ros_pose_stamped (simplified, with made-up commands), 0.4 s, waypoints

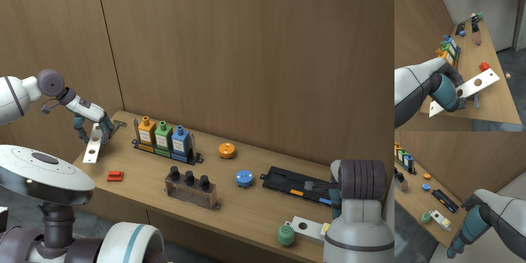R 357 -645 281, 1 0 -100, 100 0 1, 119, tips 21 -14 152, 30 130 154, 6 130 155. L 699 153 71, -8 2 -100, -18 98 3, 37, tips 22 -28 153, 34 -85 154, 9 -86 154. Camera -487 -535 1301, 70 19 -68, 20 -98 -7
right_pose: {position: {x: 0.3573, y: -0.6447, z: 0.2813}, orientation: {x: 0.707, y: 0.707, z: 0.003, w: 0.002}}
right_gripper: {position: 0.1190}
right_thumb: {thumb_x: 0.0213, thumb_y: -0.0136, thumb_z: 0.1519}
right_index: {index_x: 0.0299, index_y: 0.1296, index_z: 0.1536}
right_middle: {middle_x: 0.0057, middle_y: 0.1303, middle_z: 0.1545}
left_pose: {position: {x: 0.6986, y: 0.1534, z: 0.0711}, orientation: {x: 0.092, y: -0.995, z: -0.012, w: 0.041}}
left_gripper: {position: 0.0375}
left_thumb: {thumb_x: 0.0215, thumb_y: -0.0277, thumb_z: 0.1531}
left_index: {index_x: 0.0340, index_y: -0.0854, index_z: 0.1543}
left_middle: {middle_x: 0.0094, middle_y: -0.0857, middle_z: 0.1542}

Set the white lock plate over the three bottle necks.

right_pose: {position: {x: 0.3575, y: -0.6446, z: 0.2813}, orientation: {x: 0.707, y: 0.707, z: 0.003, w: 0.002}}
right_thumb: {thumb_x: 0.0212, thumb_y: -0.0135, thumb_z: 0.1519}
right_index: {index_x: 0.0320, index_y: 0.1296, index_z: 0.1536}
right_middle: {middle_x: 0.0077, middle_y: 0.1303, middle_z: 0.1545}
left_pose: {position: {x: 0.6986, y: 0.1534, z: 0.0751}, orientation: {x: 0.092, y: -0.995, z: -0.012, w: 0.042}}
left_gripper: {position: 0.0230}
left_thumb: {thumb_x: 0.0233, thumb_y: -0.0485, thumb_z: 0.1476}
left_index: {index_x: 0.0326, index_y: -0.0736, index_z: 0.1514}
left_middle: {middle_x: 0.0088, middle_y: -0.0748, middle_z: 0.1505}
